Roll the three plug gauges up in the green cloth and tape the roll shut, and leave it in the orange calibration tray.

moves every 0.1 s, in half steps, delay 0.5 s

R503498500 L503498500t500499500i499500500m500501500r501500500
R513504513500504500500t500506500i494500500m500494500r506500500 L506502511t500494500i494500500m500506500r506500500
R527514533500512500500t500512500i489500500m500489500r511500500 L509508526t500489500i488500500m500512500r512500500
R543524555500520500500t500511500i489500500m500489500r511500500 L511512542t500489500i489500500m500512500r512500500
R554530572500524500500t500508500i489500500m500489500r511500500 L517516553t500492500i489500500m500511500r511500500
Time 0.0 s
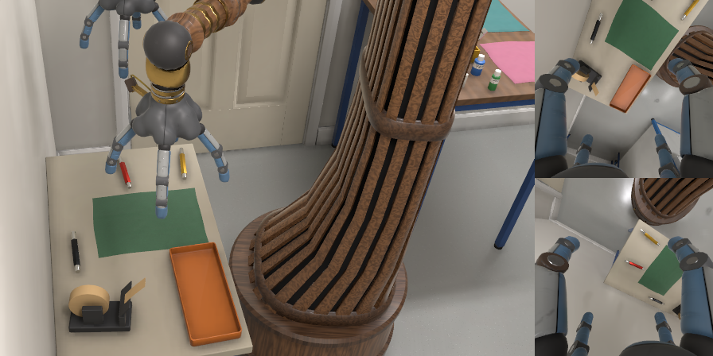C541 R437719614500600500500500400195t500390679i609500679m500609679r391500679e487654705 L471721507500600500500500600195t500610679i610500679m500390679r390500679e508663603

R562534579500526500500t500505500i489500500m500489500r511500500e577538559 L517516553t500494500i489500500m500511500r511500500
R560536577500528500500t500505500i489500500m500489500r511500500e554510572 L514512543t500495500i489500500m500511500r511500500
R559536576502528499500t500506500i489500500m500489500r511500500e534488583 L507508525t500494500i489500500m500511500r511500500
R559538578502528499500t500507500i489500500m500489500r511500500e546494576 Lt500493500i489500500m500511500r511500500
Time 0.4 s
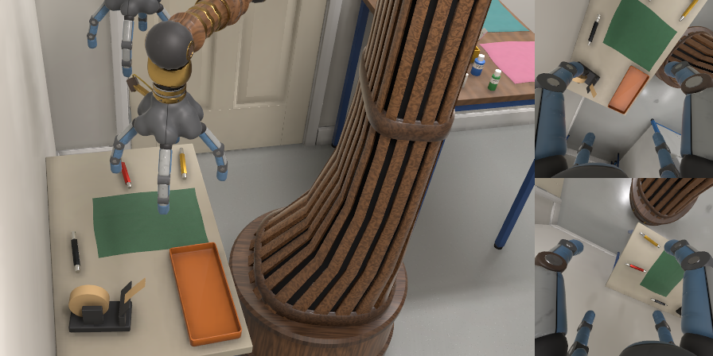C541 R442722620500600500492500400177t500402679i599500679m500599679r401500679e494659710 L472723511500600500500500600177t500599679i598500679m500402679r402500679e511663608

R559538578503528497500t500508500i489500500m500489500r511500500e567508564 Lt500492500i489500500m500511500r511500500
R561536574503526497500t500508500i489500500m500489500r511500500 Lt500491500i489500500m500511500r511500500
R561534574502526499500t500509500i489500500m500489500r511500500 Lt500491500i488500500m500512500r512500500
R562534576500528497500t500509500i488500500m500488500r512500500 Lt500491500i488500500m500512500r512500500
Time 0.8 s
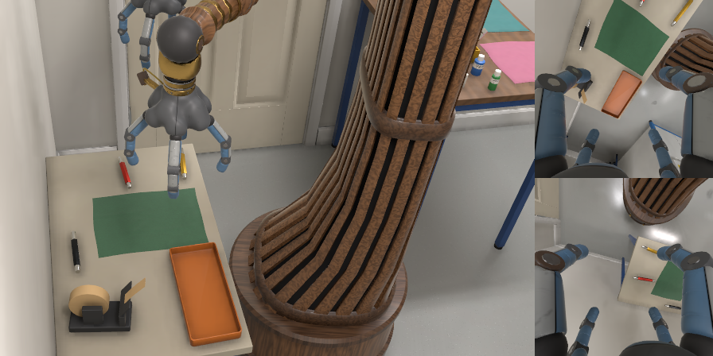C541 R453729634499600499474499404159t500408679i587500679m500587679r413500679e507664722 L475726520500600499500501600159t500592679i587500679m500414679r414500679e515662615

R560536577500528497500t500509500i488500500m500488500r512500500 Lt500491500i488500500m500512500r512500500
R559536576502526499500t500509500i488500500m500488500r512500500 Lt500491500i488500500m500512500r512500500
R553532568503524497500t500511500i488500500m500488500r512500500 Lt500489500i488500500m500512500r512500500
R542524551500520497500t500512500i487500500m500487500r513500500 Lt500488500i487500500m500513500r513500500
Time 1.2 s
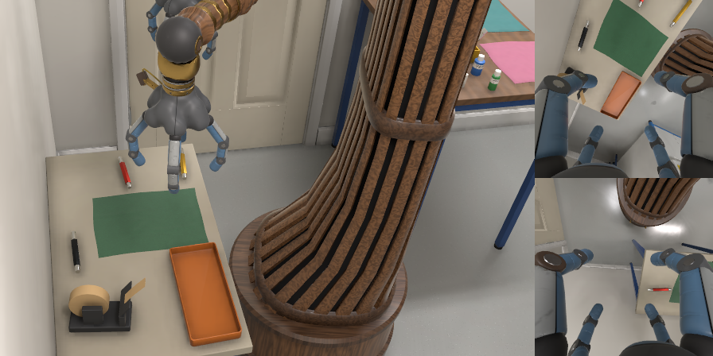C541 R466737651499600499455499411136t500418679i573500679m500573679r427500679e521664737 L475727520501600500500500600134t500581679i573500679m500427679r427500679e515662616

R528514531500512497500t500512500i487500500m500487500r513500500 Lt500488500i487500500m500513500r513500500
R513506513t500513500i487500500m500487500r513500500 Lt500487500i487500500m500513500r513500500
Rt500513499i487500499m500487499r513500499 Lt500487500i487500500m500513500r513500500
Rt500513499i488500499m500488499r512500499 Lt500487500i487500500m500513500r513500500
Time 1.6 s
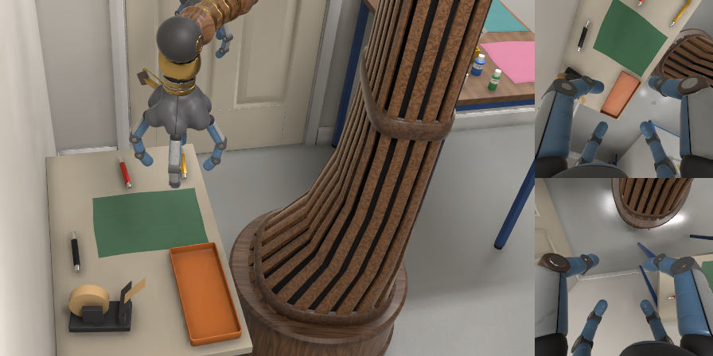C541 R480746669499600500435499424105t500432679i557500679m500557679r443500679e542662752 L475726521501600500500500600104t500567679i556500679m500444679r444500679e515662616

Rt500513500i494500500m500494500r506500500 Lt500487500i487500500m500513500r513500500
Rt500512500i495500500m500495500r505500500 Lt500487499i488500499m500512499r512500499
Rt500505500i499500500m500499500r501500500 Lt500487499i493500499m500507499r507500499
R504496499t500505498i488500496m500488496r512500496 L506498498t500487500i496500500m500504500r504500500
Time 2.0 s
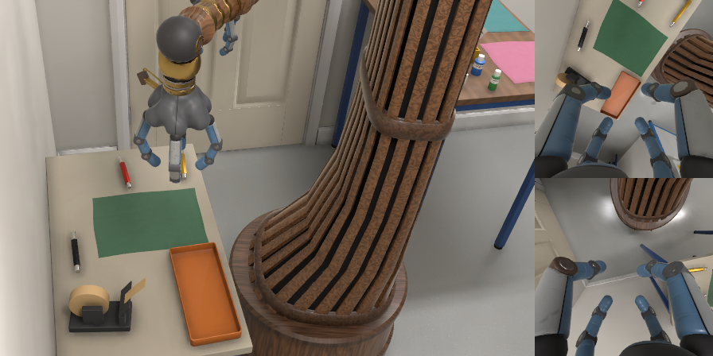C541 R483748674500600499431500427073t500449679i541500679m500541679r459500679e546660755 L475726521501600500500500600071t500551679i541500679m500460679r460500679e515662616

Rt500502500i499500500m500499500r501500500 Lt500498499i494500498m500506498r506500498
R503498497t500504499i495500498m500495498r505500498 Lt500491495i482500492m500518492r518500492
Rt500513495i485500493m500485493r515500493 Lt500498500i499500500m500501500r501500500
Rt500502500i503500501m500503501r497500501 Lt500491498i492500496m500508496r508500496
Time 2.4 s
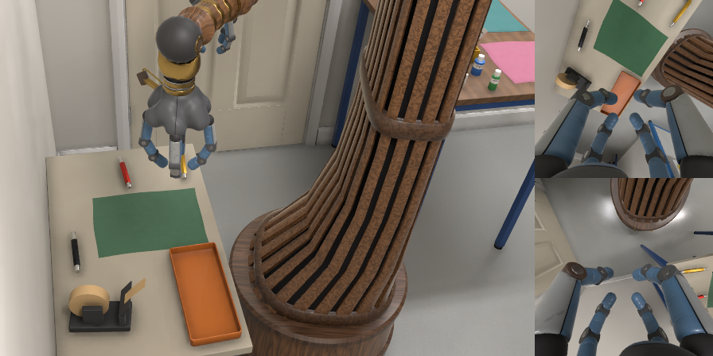C541 R483748674500600500431500427052t500463679i534500679m500534679r466500679e546660755 L475726521501600500500500600043t500536679i528500679m500473679r473500679e515662616

Rt500502499i497500499m500497499r503500499 Lt500486493i484500489m500516489r516500489
Rt500494504i511500505m500511505r489500505 L500498497t500501502i507500503m500492503r492500503
Rt500497502 L501496494498504501500
Rt500497502 L499494493498508501500t500508505
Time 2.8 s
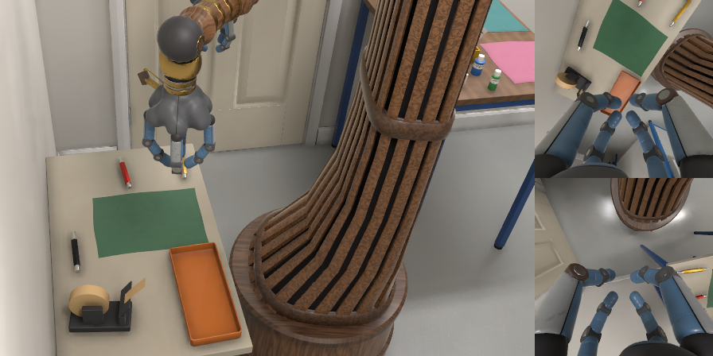C541 R484748674500600500431500427035t500470677i525500675m500525675r475500675e546660755 L475726520501600500500500600020t500524676i516500675m500485675r485500675e515662616

L499490493498510501500m500495502
L497486490497514500500
L493484488496518501500
L491480486494522502500
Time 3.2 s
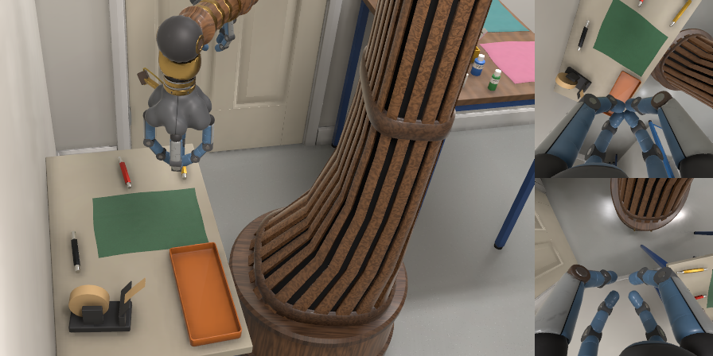C541 R484748674500600500431500427040t500469678i528500677m500528677r472500677e546660755 L475726520500600500500500600016t500519676i515501675m500484675r484501675e515662616

L491476486493526501500
L490472488493528501500
L488470489493532501500e524524475
L486468489493536501500e528526472
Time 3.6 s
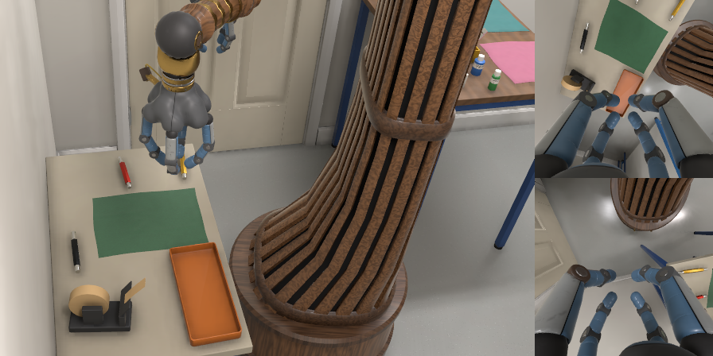C541 R484748674500600500431500427045t500467679i532500679m500532679r468500679e546660755 L474723518500600497511503599029t500524679i524500679m500476679r475500679e517664614

L486466489492540499500
L484464493489544499500
L483464498490546498500
L483462501489550496500
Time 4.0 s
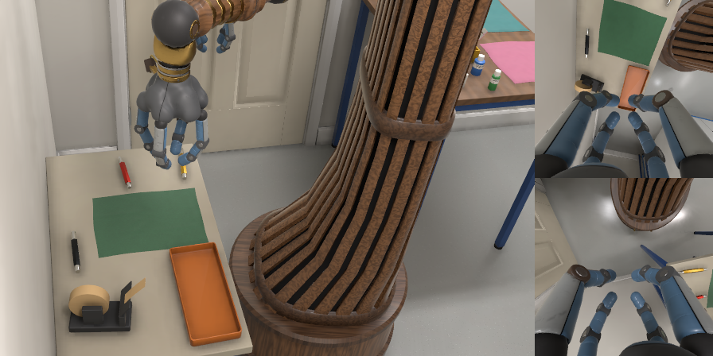C541 R484748674500600500431500427045t500467679i532500679m500532679r468500679e546660755 L471718516498600492529508595029t500524679i524500679m500476679r475500679e520666612

L483460504489552496500
L482460510488554495500
L484462515488558492500
L484464521488560492500
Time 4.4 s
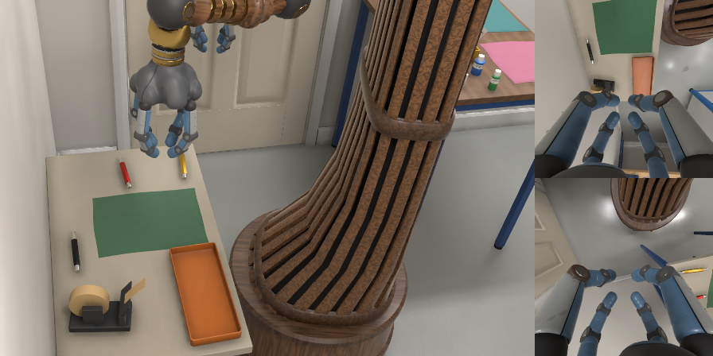C541 R484748674500600500431500427045t500467679i532500679m500532679r468500679e546660755 L467709514496599485561515578029t500524679i524500679m500476679r475500679e529673604

L480468526488562492500e535522445
L474472534485564491500e536520442
L463480543484568493500e533516445
L451492553483568495500e531514446
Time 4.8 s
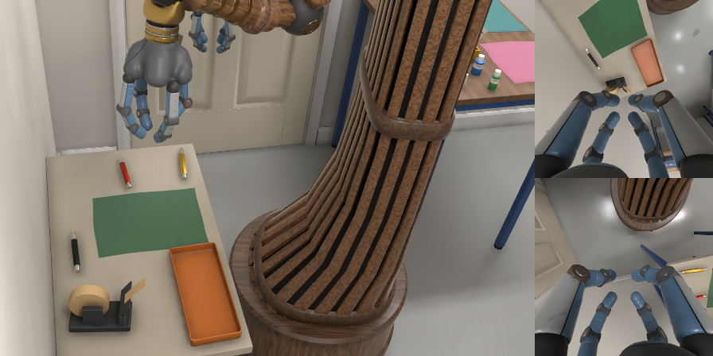C541 R484748674500600500431500427045t500467679i532500679m500532679r468500679e546660755 L462700516493597477588516544029t500524679i524500679m500476679r475500679e536678595

L445506563485564497500e528512446
L451516563489556499500e527508447
L465522549492544499500e527506447
L486526530496532501500
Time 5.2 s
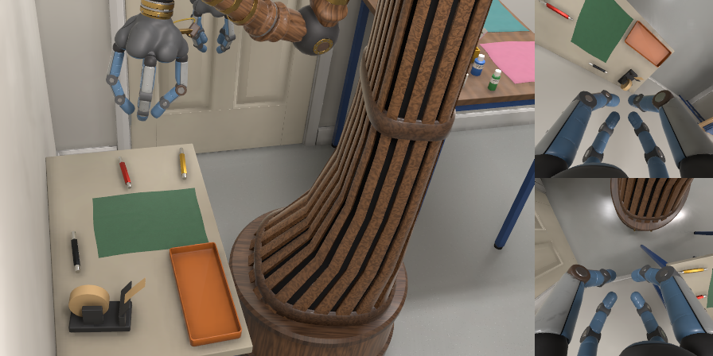C541 R484748674500600500431500427045t500467679i532500679m500532679r468500679e546660755 L455694524487595471599512494029t500524679i524500679m500476679r475500679e544683582

L501532514500520500500
L511534507503514497500
L517536505505510496500e526502471
L522540508505510496500e529502479
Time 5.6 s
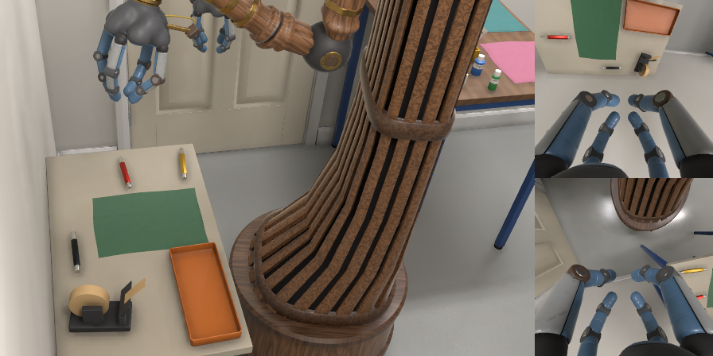C541 R484748674500600500431500427045t500467679i532500679m500532679r468500679e546660755 L444697537477592468588506453029t500524679i524500679m500476679r475500679e550684571

L530548512505510493500e534500478
L537550516505510491500e535500477
L539548520508508491500e534498482
L542548520508506491500e535498487
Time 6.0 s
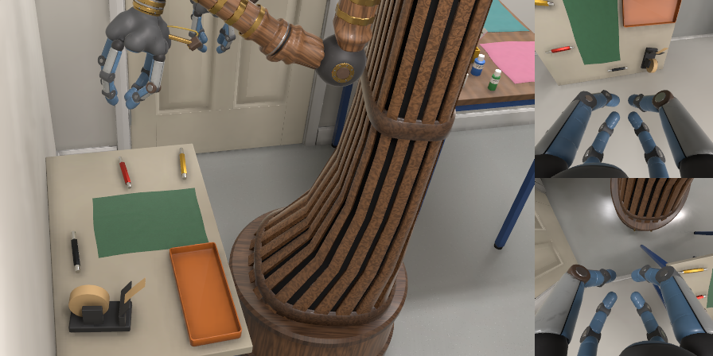C541 R484748674500600500431500427045t500467679i532500679m500532679r468500679e546660755 L445704540475592471582504442029t500524679i524500679m500476679r475500679e557685561

L545550520508506491500e535498489
L547548523508506491500e535498492
L550546526510506490500e535496495
L550546529510506490500e533496496
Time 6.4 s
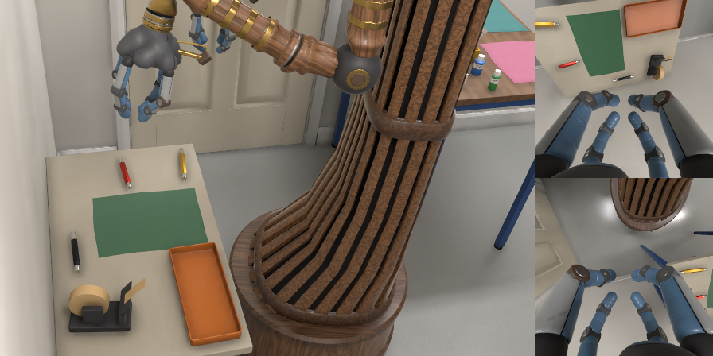C541 R484748674500600500431500427045t500467679i532500679m500532679r468500679e546660755 L452715544478595476578502437029t500524679i524500679m500476679r475500679e565685555

L550544529510506490500e533496499
L550540529510504490500e531496503
L550536529510502490500e529496504
L547532532511502491500e527496504
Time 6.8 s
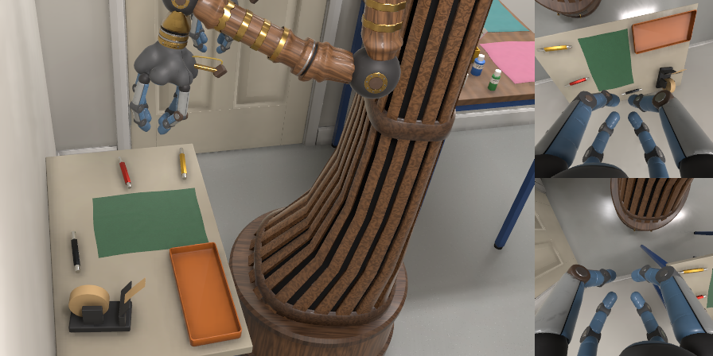C541 R484748674500600500431500427045t500467679i532500679m500532679r468500679e546660755 L462726549484597482575500434029t500524679i524500679m500476679r475500679e574684553

L544530529509502492500e525496505
L540526527509502492500e523496507
L537522526508502494500e521498506
L533518525508502494500e518498506
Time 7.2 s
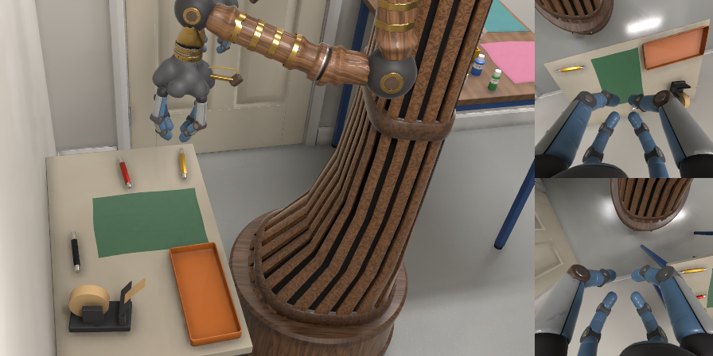C541 R484748674500600500431500427045t500467679i532500679m500532679r468500679e546660755 L472734555490599488573499431029t500524679i524500679m500476679r475500679e580683552

L529516520506502495500e512498505
L525514515505502496500e511498504
L520510512505500496500e508498504
L513506510e504498505
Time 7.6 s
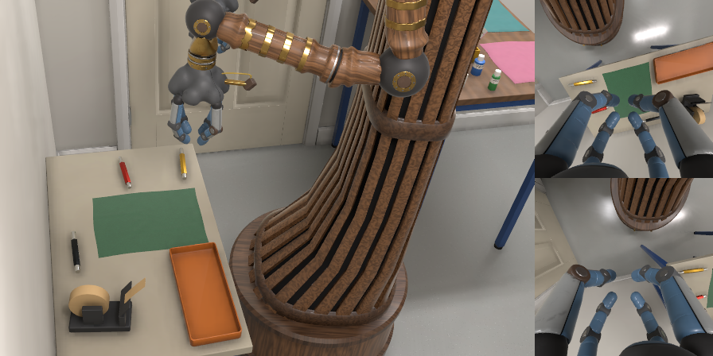C541 R484748674500600500431500427045t500467679i532500679m500532679r468500679e546660755 L482741563496600495572500430029t500524679i524500679m500476679r475500679e588682554

L508502506502500499500
L506500501
hold
L502500499
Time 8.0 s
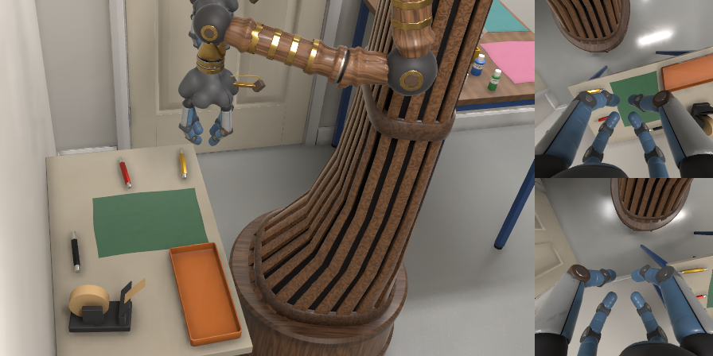C541 R484748674500600500431500427045t500467679i532500679m500532679r468500679e546660755 L487744567499600499571500430029t500524679i524500679m500476679r475500679e591682554

hold
hold
hold
B501502502
B503511508
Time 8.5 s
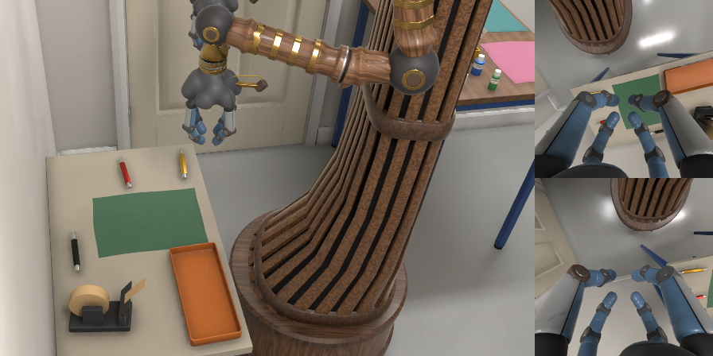C541 R484748674500600500431500427045t500467679i532500679m500532679r468500679e546660755 L488745568500600500571500430029t500524679i524500679m500476679r475500679e591681555

B507524518
B512537527
B515547535
B516554541
B516556543
B516554541
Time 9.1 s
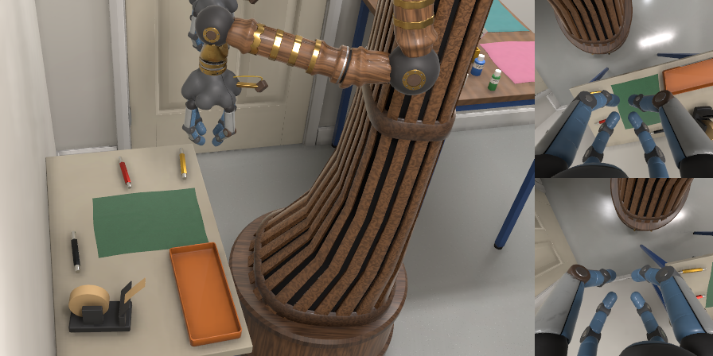C541 R482748670500600499433499426045t500467679i532500679m500532679r468500679e541660749 L488744564500600499572499431029t500524679i524500679m500476679r475500679e592681550

B515549537
B512540531
L502496506500500500500 B508528522
B504514512
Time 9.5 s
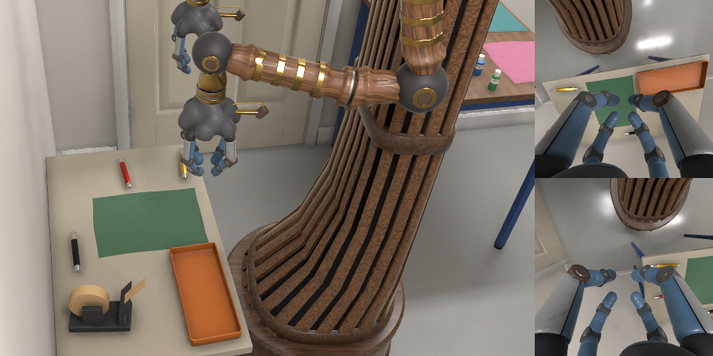C541 R472748635501600500441500419045t500467679i532500679m500532679r468500679e520661720 L489745531500600500580500439029t500524679i524500679m500476679r475500679e594681529

hold
hold
hold
hold
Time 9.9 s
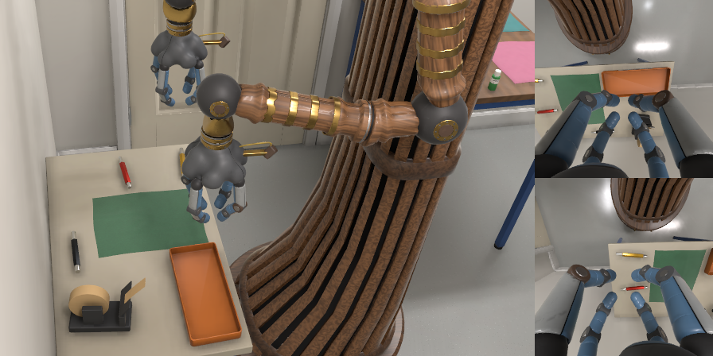C541 R466747603500600500450501413045t500467679i532500679m500532679r468500679e507660697 L495745501500600500585500448029t500524679i524500679m500476679r475500679e599681512

L502502493
hold
hold
hold
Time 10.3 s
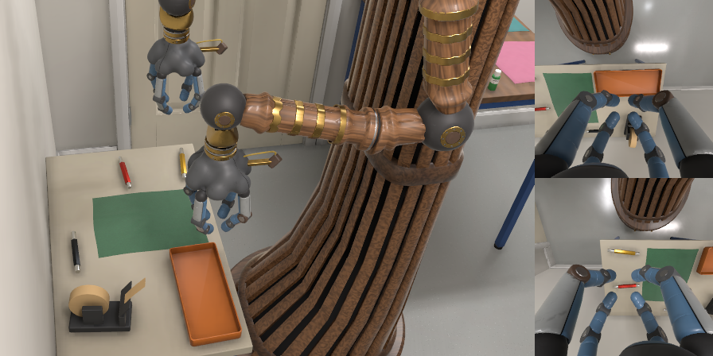C541 R466748602500600500451500413045t500467679i532500679m500532679r468500679e506660695 L496744500500600500586500449029t500524679i524500679m500476679r475500679e599681512

hold
R501500502 L501500502
R502510499e499512498 L502510499e497512500
R503526497e499528498 L502528499e497528500
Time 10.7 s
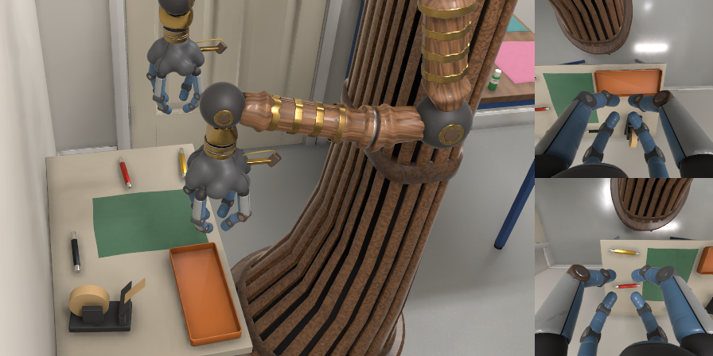C541 R466748600500600500451500413045t500467679i532500679m500532679r468500679e506660695 L496745499500600500586500449029t500524679i524500679m500476679r475500679e599681512

R503540497e500540500 L502542499e498540501
R502548499e500544497 L502548499e498542501
R503548500e500542497 L503546500e500542500
R503542500e500540500 L503542500e500540500
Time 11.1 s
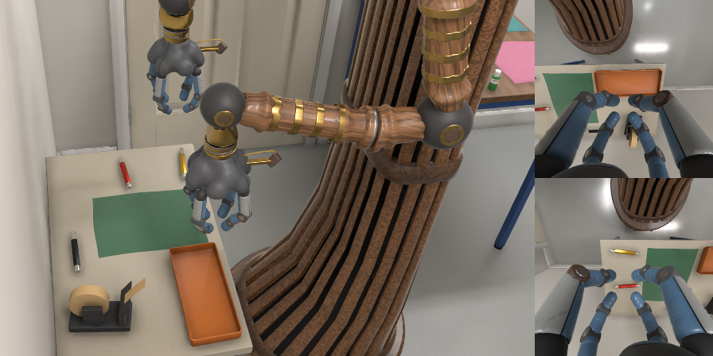C541 R466748601500600500451500413045t500467679i532500679m500532679r468500679e506661695 L496745499500600500586500449029t500524679i524500679m500476679r475500679e599682512

R503532500e498538501 L503534500e499540498
R502516499e498532501 L502518499e497534500
hold
hold
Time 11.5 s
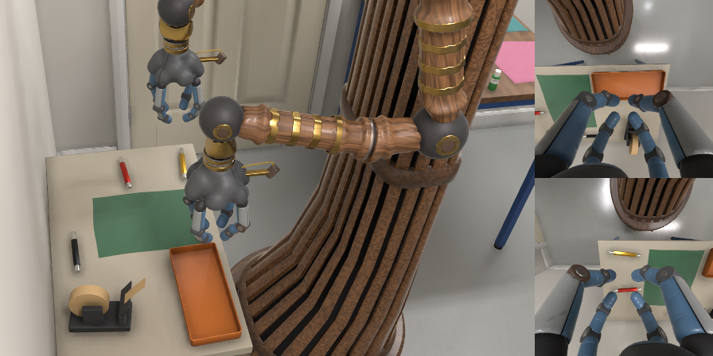C541 R466758601501600500451500413045t500467679i532500679m500532679r468500679e506670695 L496755499500600500586500449029t500524679i524500679m500476679r475500679e599691512

hold
R503502500
hold
R506518501500502500500
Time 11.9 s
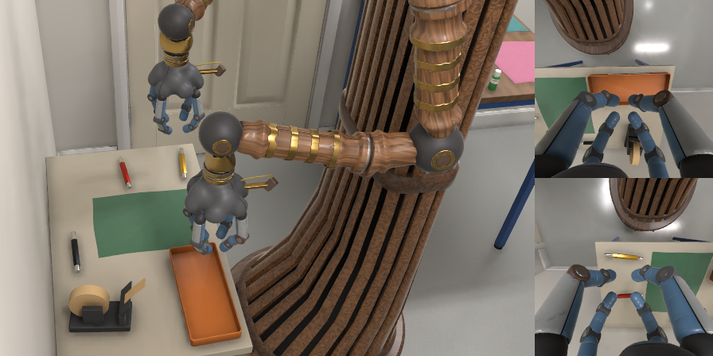C541 R466763601500600500451500413045t500467679i532500679m500532679r468500679e506677695 L495761499500600500586500449029t500524679i524500679m500476679r475500679e599698512

R510544500500506500500
R516572500500508500500
R518590500501510502500
R520594499500510503500e525524474
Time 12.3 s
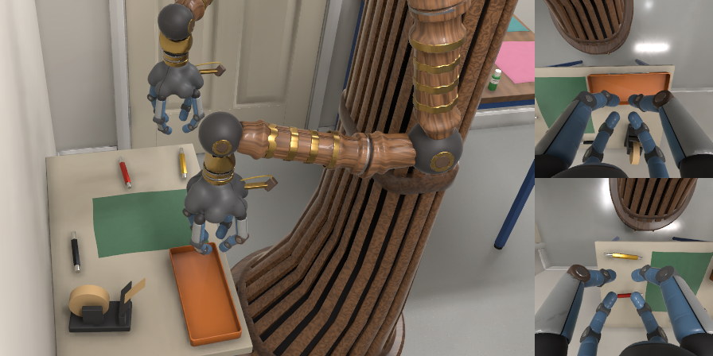C541 R466763601500600500451500413045t500467679i532500679m500532679r468500679e506676695 L496761499500600500586500449029t500524679i524500679m500476679r475500679e599697512

R517590502500510503500e525524474
R511572501e515518477
R507548499
R503534500
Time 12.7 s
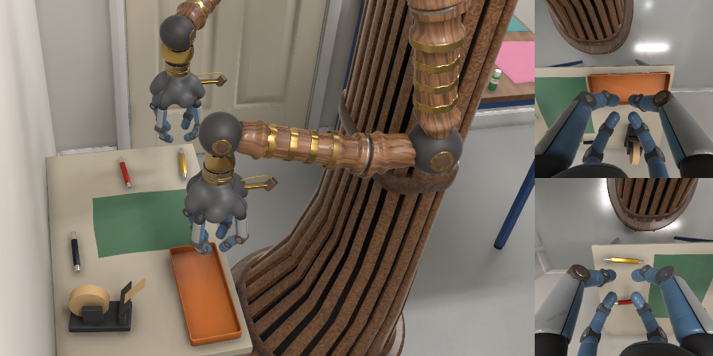C541 R468776601501600500447501415045t500467679i532500679m500532679r468500679e509679692 L495761499500600500586500449029t500524679i524500679m500476679r475500679e599697512

R501528502
R503518500500502500500
hold
R503516500500500500500i501500500m500501500r499500500
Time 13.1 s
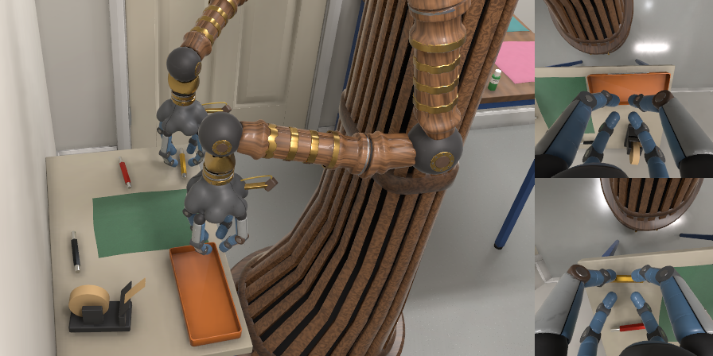C541 R471794601500600500442500418045t500467679i532500679m500532679r468500679e512684687 L496761499500600500586500449029t500524679i524500679m500476679r475500679e599697512

hold
Rt500500501r500500501
R501512502t500506501i495500501m500494501r506500501
R501508502t500511501i490500501m500490501r511500501
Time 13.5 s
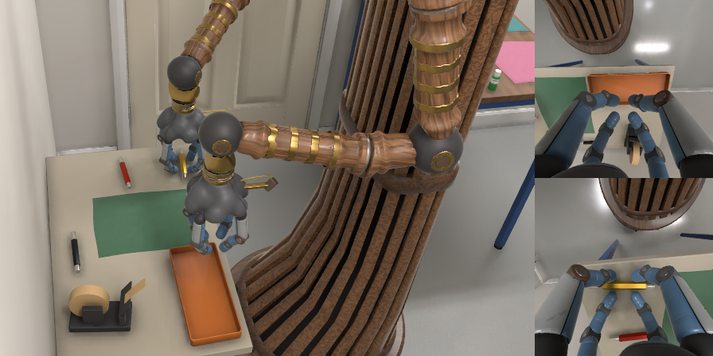C541 R471797601500600500442500419044t500468679i532500678m500532678r468500679e513684686 L496761499500600500586500449029t500524679i524500679m500476679r475500679e599697512

R503508500498502501500t500512500i489500500m500489500r512500500
Rt500502499i497500499m500497499r503500499
Rt500510494i484500491m500484491r516500491 L503498500
Rt500519488i472500482m500472482r529499481
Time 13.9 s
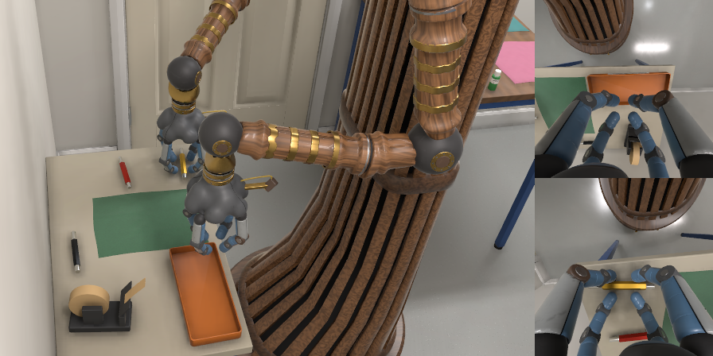C541 R471797601500600501442501419044t500468678i532500678m500532678r468500678e512684686 L496761499500600500586500449029t500524679i524500679m500476679r475500679e599697512

Rt500524485i467501478m501467478r534499477
Ri475505483m505473482r527494481
Ri480509486r525492483
R503484500m506475483r525491483
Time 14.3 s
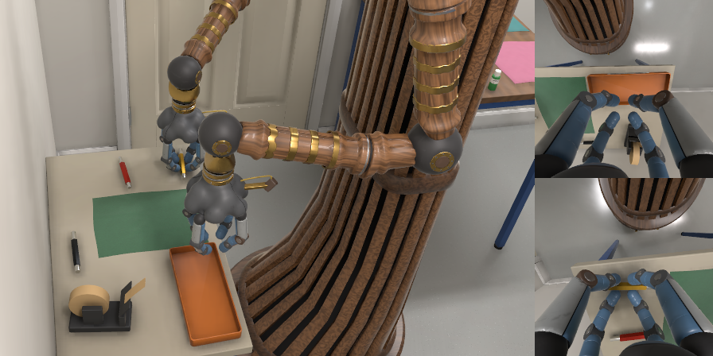C541 R471797601500600501441500419025t500478679i523500679m500523679r477501679e513684686 L495761499500600500586500449029t500524679i524500679m500476679r475500679e599697512

R502460499i480510486r525490483
R502446480i479512486r525488483
R502446452e495510478
R501464422500498500500i479513486r525487483e496528444
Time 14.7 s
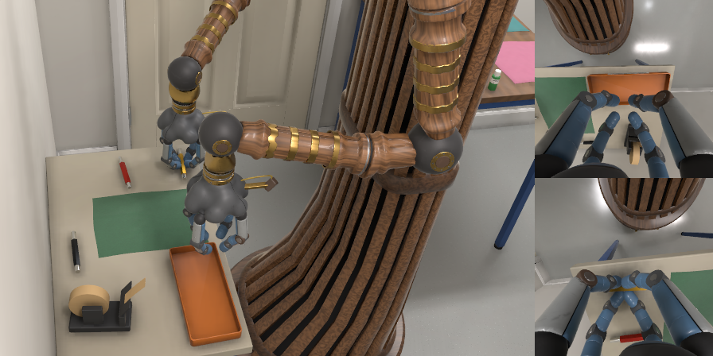C541 R471797601500600500441500419013t500482676i513494673m496515674r485505674e513684686 L496761499500600500586500449029t500524679i524500679m500476679r475500679e599697512

R501486401i479514485m506475483r525486482e494540417
R503500389502498499500i479515485r525485482e499544400
R501502388500498500500e508542393
R501502388t499520486i479517485m507475483r525483482e517538391
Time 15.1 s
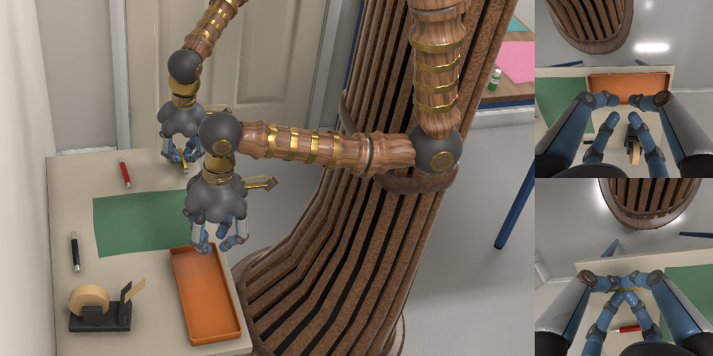C541 R471789598499600500441500419012t500483675i513494673m497515674r485505674e512684686 L496761499500600500586500449029t500524679i524500679m500476679r475500679e599697512

R501504391500498503500e526534386
R502518408t499520486i480518485r525481482e535528394
R503536431500498503500t499518488i480513486m504477485r524486483e541520407
R501542460t500508496i491504495m503489494r511496494e532512438
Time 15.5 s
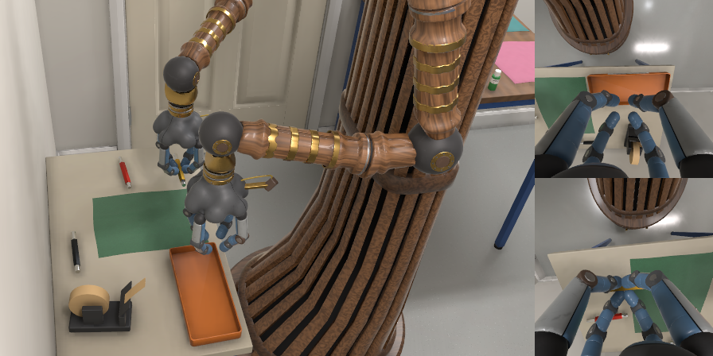C541 R470786577501600500442501418012t500483675i513494673m497515674r485505674e512693666 L496761499500600500586500449029t500524679i524500679m500476679r475500679e599697512

R501540486t500499501i500499500m501500500r500500499e519506469
R498526501t500498500i501500500m500501500r499500500e506502492
Rt500498500i502501500m500502500r498500500
Rt500498500i503501500m500502500r498500500
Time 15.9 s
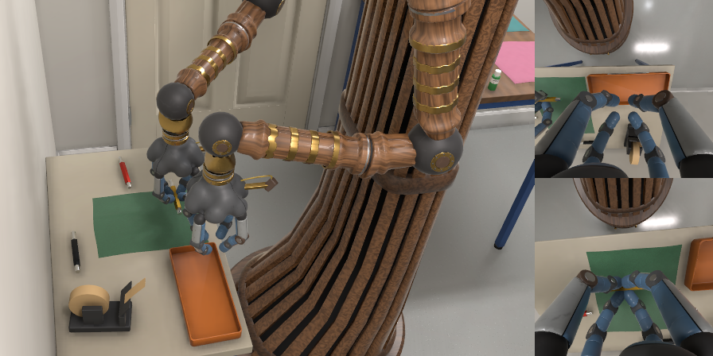C541 R470790555501600501443501418011t500484675i513494673m497515674r485505674e519699642 L496761499500600500586500449029t500524679i524500679m500476679r475500679e599697512

R500502503t500496500i505501500m500504500r496499500
Rt500491501i513504503m501510502r490497502
Rt500490502i514505504m502510503r487495504
Rt500494502i510504504m502508503r491496503
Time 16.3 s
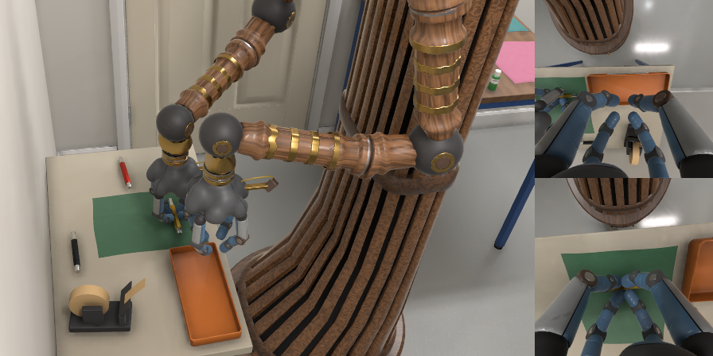C541 R471797551500600501444501417015t500482676i514493674m497517674r484506674e522700638 L496761499500600500586500449029t500524679i524500679m500476679r475500679e599697512

Rt500497502i505502503
Rm501503501r498499501
Ri501501501m501502501
Ri502501501
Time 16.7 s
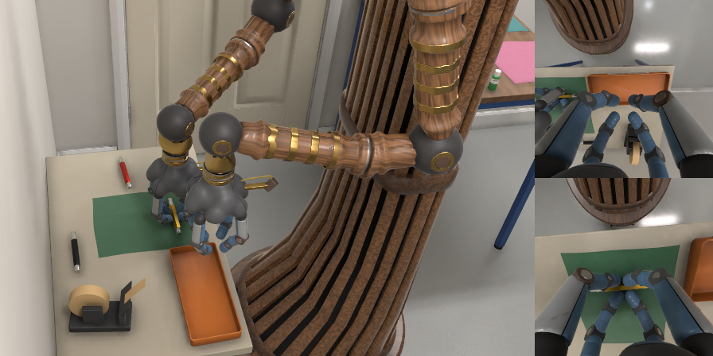C541 R470797552500600500444500417025t500476676i519495674m497521675r479505675e522700638 L496761499500600500586500449029t500524679i524500679m500476679r475500679e599697512

Rt500499501m500501501
Ri503502501
R501482502t500498501
R501460502t500497501i503501501m500501501
R492440509t500497500i502500500m500502500r498500501
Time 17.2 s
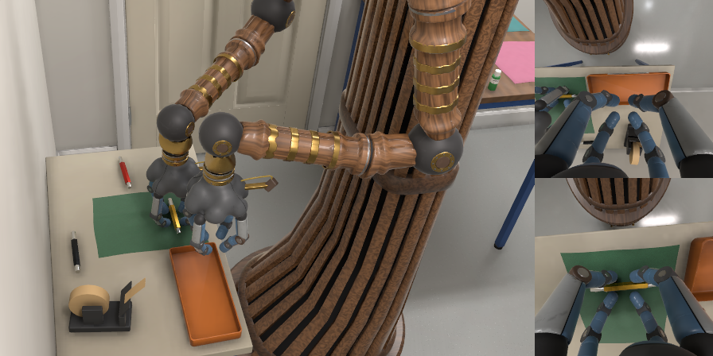C541 R470797552500600500444500417040t500470678i529499678m500530678r470500678e522700638 L496761499500600500586500449029t500524679i524500679m500476679r475500679e599697512

R478428521500496500500t500499500i501499500
R456438538500494500500t500500499r498500500e479492528
R435458553499492498500e479492528
R424470562500490497500
R421474565502490499500
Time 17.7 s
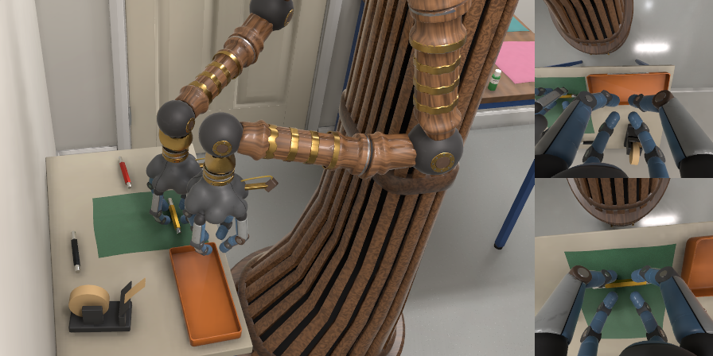C541 R470793552500600500444500417043t500469679i532501679m500531679r469500678e520699640 L496761499500600500586500449029t500524679i524500679m500476679r475500679e599697512

R425476564500490500500
R425476564500490500500
R424474565500490500500
R424474562500492500500
